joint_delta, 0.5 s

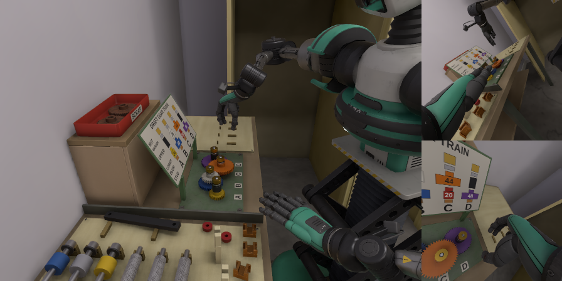R joints 82 80 -81 141 53 -111 124, 366 -320 158, 1 -1 -100, 39 -92 1, 45, tips 15 17 124, 24 76 125, 7 77 125, -10 40 66, -22 39 59. L joints 89 82 -126 131 -6 12 57, 318 108 50, 15 -44 -88, -31 83 -47, 30, tips 55 -104 74, 27 -144 97, 4 -153 102, -17 -145 98, -40 -122 85. Torso joints 234. Base. Camera 578 510 547, -15 -87 -47, -98 19 -3

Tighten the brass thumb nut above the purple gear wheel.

done
